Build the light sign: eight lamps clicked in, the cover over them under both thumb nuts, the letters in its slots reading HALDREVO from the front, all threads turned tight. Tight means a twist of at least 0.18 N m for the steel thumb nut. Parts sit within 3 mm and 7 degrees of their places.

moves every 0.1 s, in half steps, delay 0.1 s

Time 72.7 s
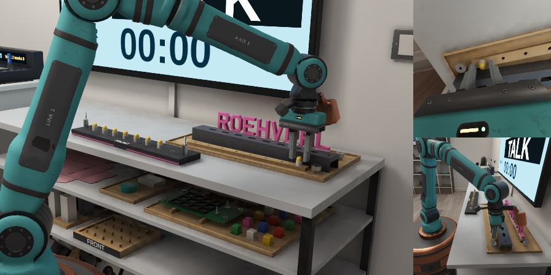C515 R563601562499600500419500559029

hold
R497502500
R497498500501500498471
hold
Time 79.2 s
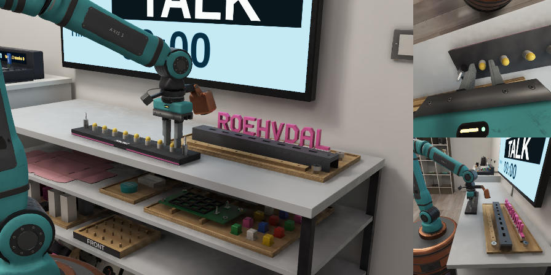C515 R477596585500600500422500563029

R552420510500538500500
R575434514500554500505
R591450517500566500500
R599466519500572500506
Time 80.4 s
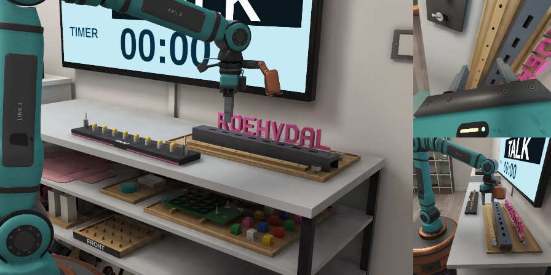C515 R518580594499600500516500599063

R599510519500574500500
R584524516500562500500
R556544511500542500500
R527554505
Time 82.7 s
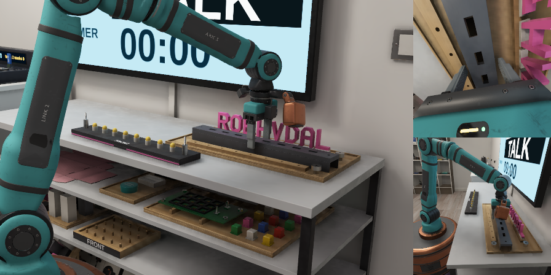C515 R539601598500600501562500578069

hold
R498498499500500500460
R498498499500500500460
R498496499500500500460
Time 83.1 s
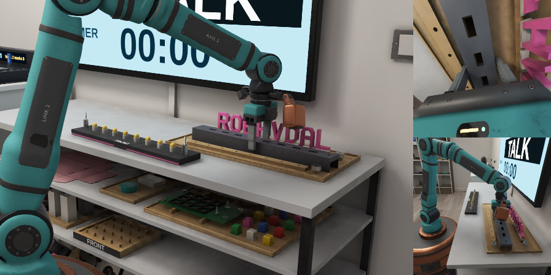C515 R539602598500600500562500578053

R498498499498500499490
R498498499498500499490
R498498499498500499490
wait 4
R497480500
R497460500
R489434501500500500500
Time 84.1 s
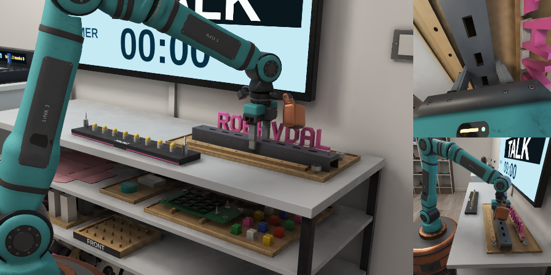C515 R539601598500600500562500578054

R477420502
R455416506
R436422511
R415436514
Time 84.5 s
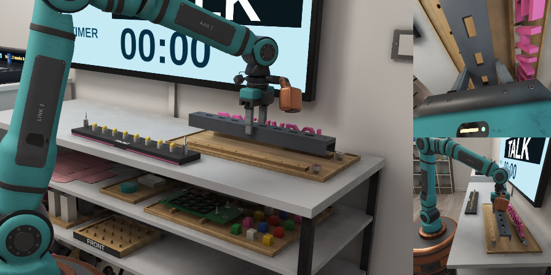C515 R535589599500600500563500578054

R402450516
R392462516
R385470518
R381478517
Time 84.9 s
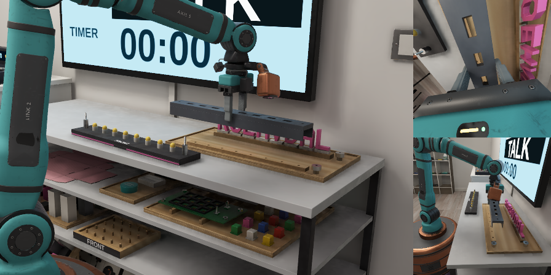C515 R516581602501600500563500578054

R378484517
R377488518
R374490519
R373494520
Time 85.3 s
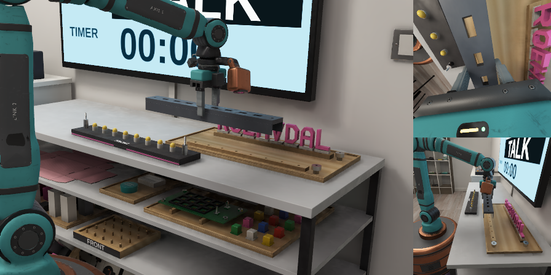C515 R496579605501600500563500578054

R371496519
R374498519
R377498518
R379498518
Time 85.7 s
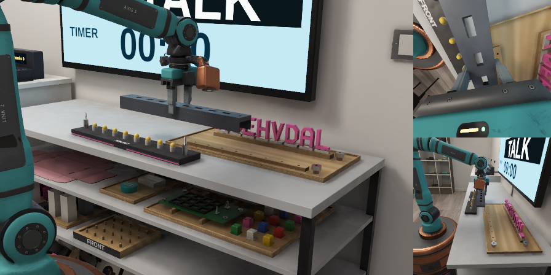C515 R478579608501600500563500578054

R382500518
R386500516
R391502517
R398506515
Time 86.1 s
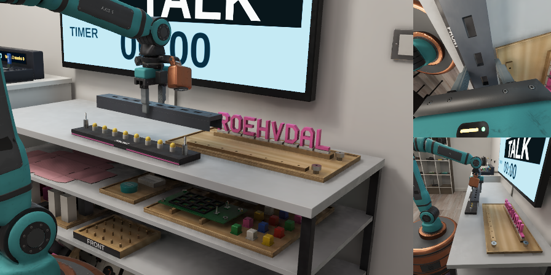C515 R458580610501600500563500578054

R406512515
R431532510
R458548506
R482552503
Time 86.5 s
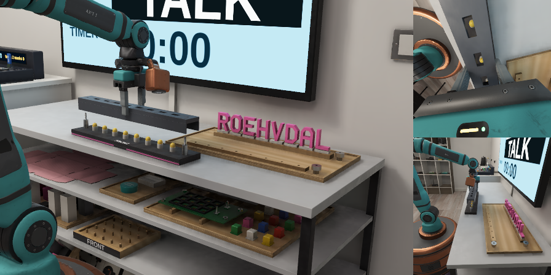C515 R444583613501600500563500578054

R492542501
R496526499
R498514499
hold
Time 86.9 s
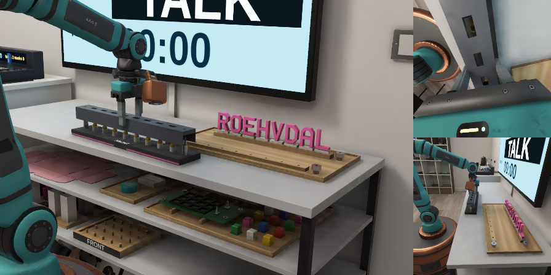C515 R442591613500600500562500578054

hold
hold
hold
R498496499
hold
hold
R500496497
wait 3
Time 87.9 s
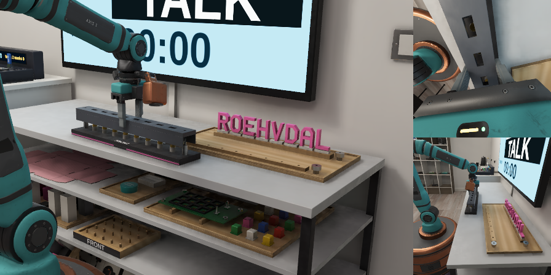C515 R443591613500600500562500578054

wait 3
R498502499
R497506497500498500500
R497510497
R498512499
R498516499
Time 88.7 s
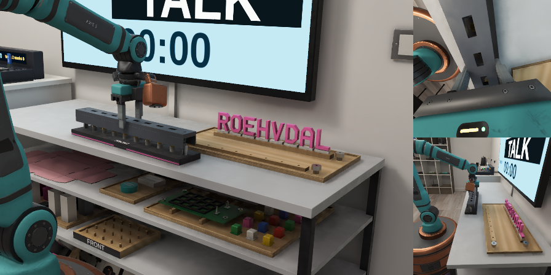C515 R442593613500600500562500579054

R500522497
R498526499
R498524499
R498516499
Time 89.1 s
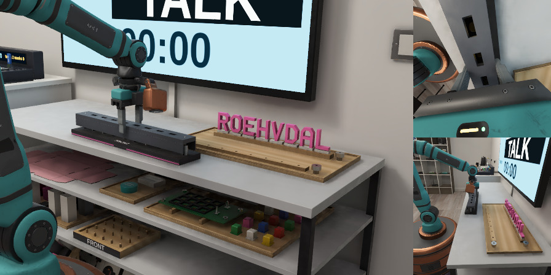C515 R442597613500600500562500578054

hold
hold
R498500499
hold
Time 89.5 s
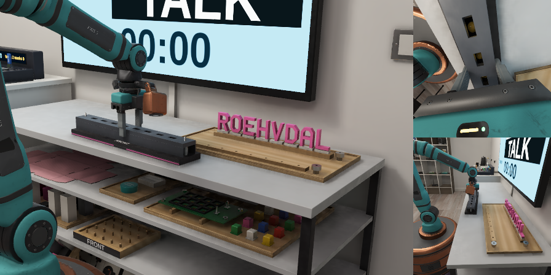C515 R442599613500600500562500579054

hold
R498502499500500500516
hold
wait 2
R498488499
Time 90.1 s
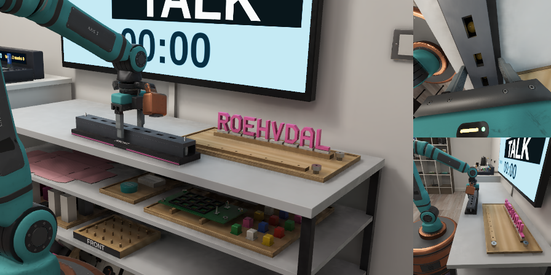C515 R442599613500600500562500579070

R498472499
R505452497500496500500
R515438492500492500500
R537442481500480500497
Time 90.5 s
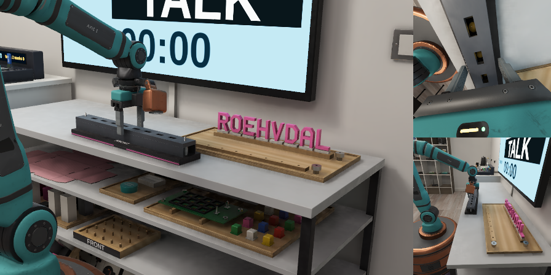C515 R443596612500600500562500579070

R564458468500466500500
R590474456500454500500
R607484449500446500500
R616490444500442500495
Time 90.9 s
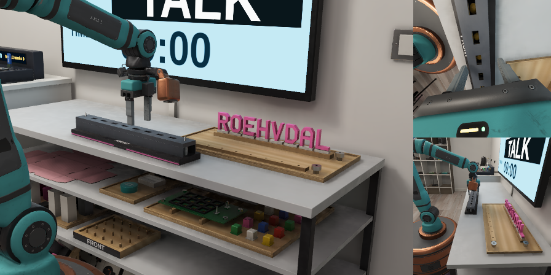C515 R452588608500600500548500588067

R623492442500438497500
R628494439500434497497
R633496437500432497500
R635496434498430499497
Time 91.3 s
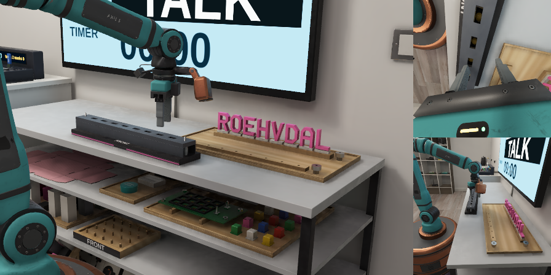C515 R475587598499600500510500600059

R639498432498428499500
R643498430500426497497
R647498429500424497500
R650500428500424497497
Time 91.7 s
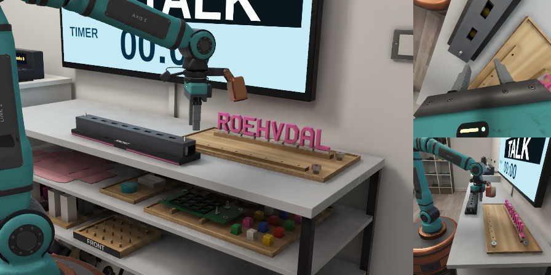C515 R495586589499600500474500597053

R650500428498424499500
R647502429498424499497
R643502430498426499500
R638504434500428497500
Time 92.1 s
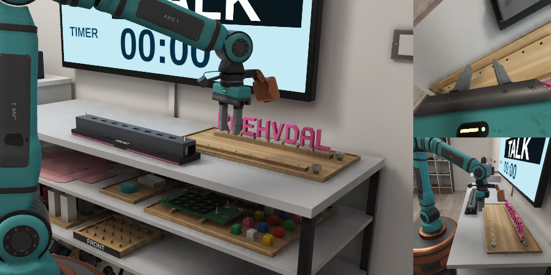C515 R523587576499600500431500572047

R634504435501432498500
R628506439500434500495
R624508440498438499500
R618512445498440499500
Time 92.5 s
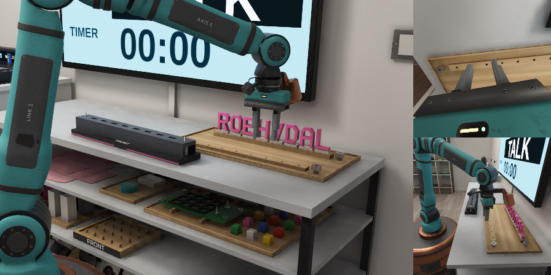C515 R543587567500600501410499544042

R611514447498442499500
R602520451500446500496
R592526457500452500500
R571532466501464498500
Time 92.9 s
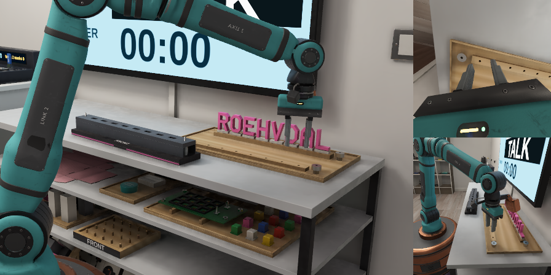C515 R562590559500600500401500512038

R544532479500476497500
R520526488
R505516497
R500508500
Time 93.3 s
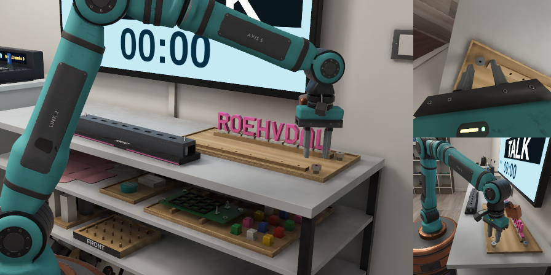C515 R572596554500600500400500494038

hold
hold
hold
R497498500
hold
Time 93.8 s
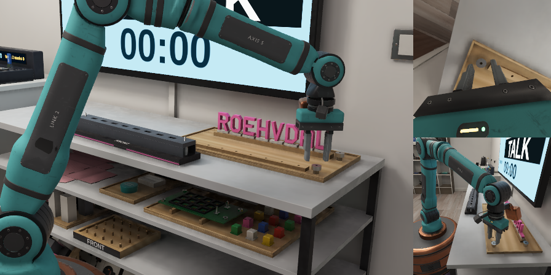C515 R572597554500600500400500494038

hold
R497498503
hold
hold
hold
R497496500
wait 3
R502510501
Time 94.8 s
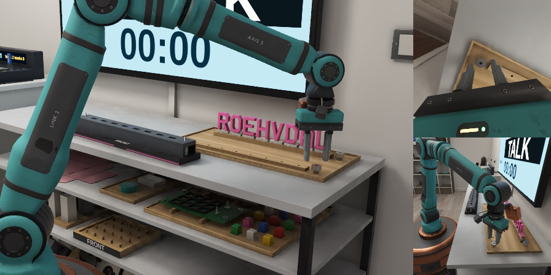C515 R572597554500600500400500494038

R504524501
R503536503
R500536500
R497524500
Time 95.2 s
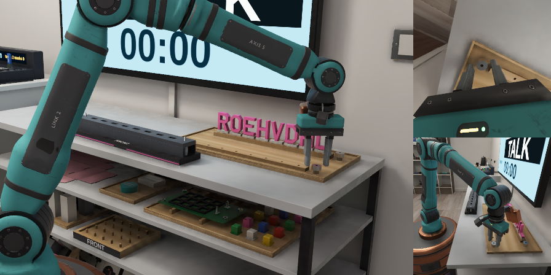C515 R573601554500600500400500494038

R497510500
hold
R499498502500500500462
hold
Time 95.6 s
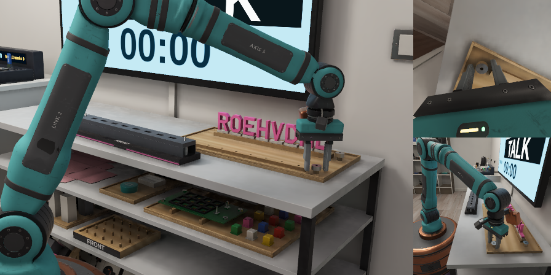C515 R573604554500600500400500494038

hold
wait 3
R497480500
R497462500
R490438502500496500500
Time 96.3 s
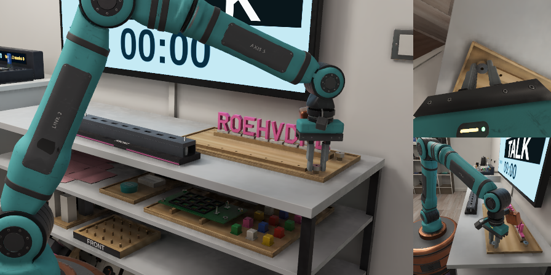C515 R573604554500600500400500494023

R482424506500490500500
R461420512500478500500
R440426518500466500500
R417438524500454500500
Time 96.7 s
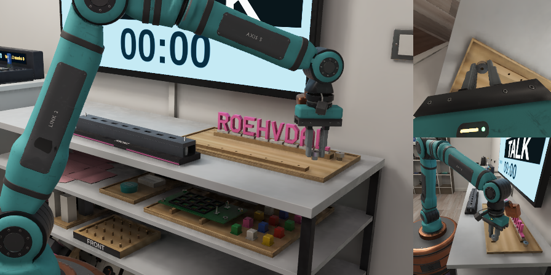C515 R571593555500600500401500489023

R403452528500446500500
R390464530500440500500
R382472534499434502500
R376480534499430502500
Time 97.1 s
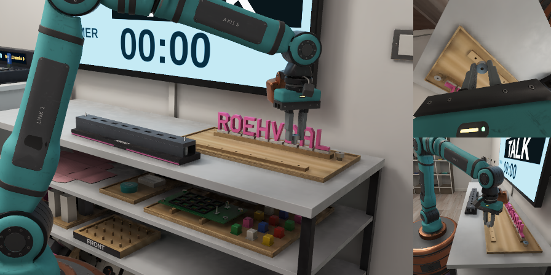C515 R556584559501600500408501461023

R372486536499428502500
R368490538500426500500
R367494539502426501500
R368496538502426501500
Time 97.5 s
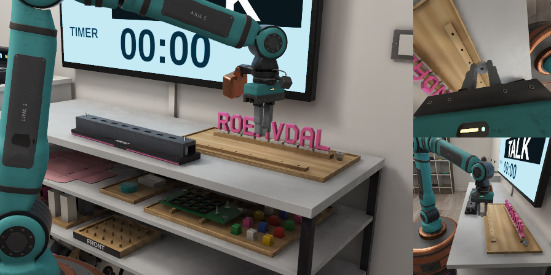C515 R535582565501600500432500427023

R370498536500426503500
R374500534499428502500
R376502534500430500500
R382502534500434500500
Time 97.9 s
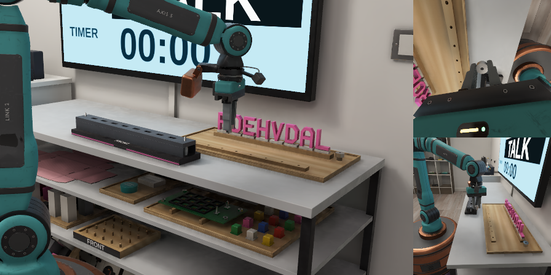C515 R513582571500600500469500405023

R389504532502438501500
R400506528502442501500
R411510524502450501500
R436516517500464500500
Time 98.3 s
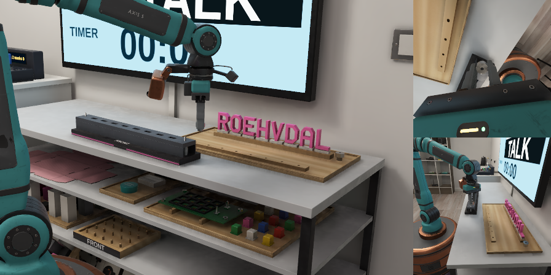C515 R495583576501600500506500400023

R460518510499478502500
R482514506
R492510501
hold
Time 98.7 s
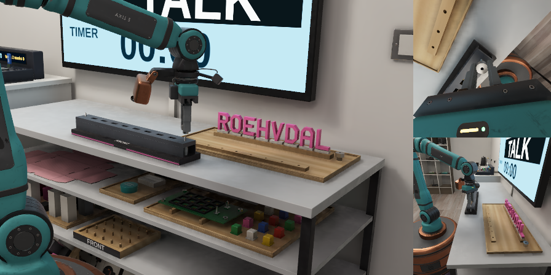C515 R486586578500600500522500403023

R496502499
R497498500
hold
hold
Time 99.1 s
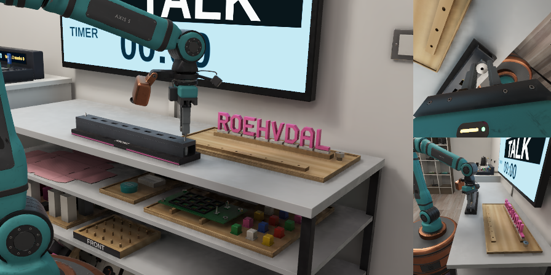C515 R486587578500600500523500403023

hold
hold
hold
R500498497
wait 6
R500502500
R499508502
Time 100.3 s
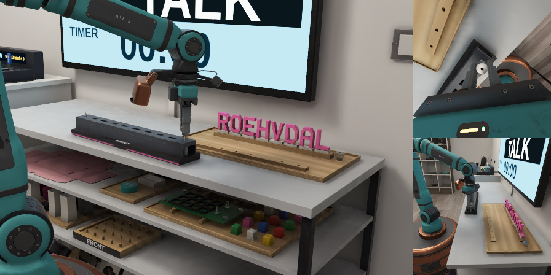C515 R486587578500600500523500403023

R499512502
R499514502
R500514500501498498500
R498514499
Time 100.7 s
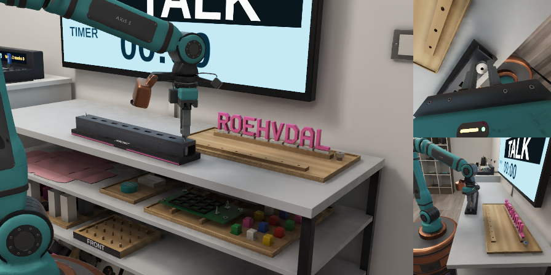C515 R486589578500600499523500403023

R498508499
hold
hold
R498504499500528500500
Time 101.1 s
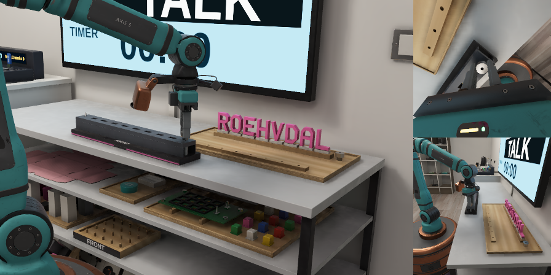C515 R486590578500600500523500403023

R498504499500558500500
R498504499500596500500
R498504499500620500500
R498504499500634500500
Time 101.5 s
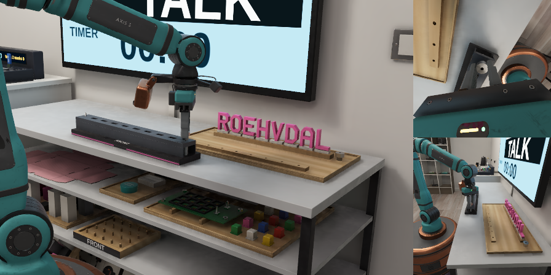C515 R486590578500600500479500402023

R498504499500638500500
R498504499500640500500
R498504499500642500500
R498504499500642500500
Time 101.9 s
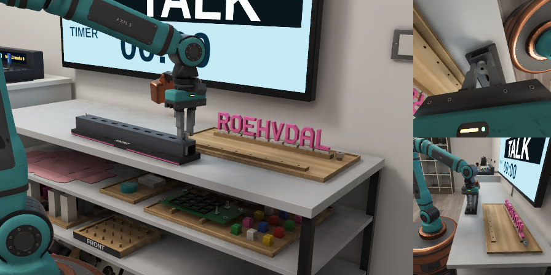C515 R486590578500600500415500447023

R498504499500642500500
R498504499500642500500
R498504499500642500500
R498504499500642500500
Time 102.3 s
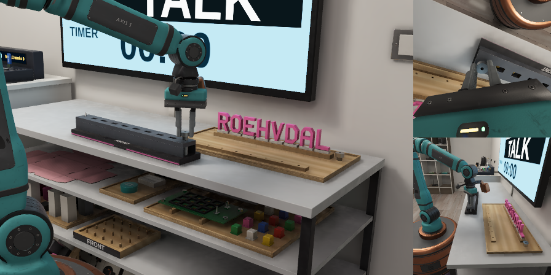C515 R486590578500600500401500516023

R498504499500642500500
R498504499500642500500
R498502499500640500500
R498502499500640500500
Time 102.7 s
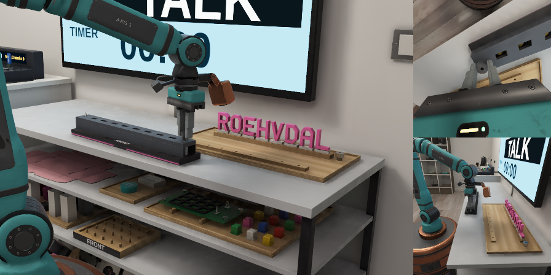C515 R486590578500600500444500583023

R498502499500642500500
R498502499500642500500
R498502499500642500500
R498502499500642500500
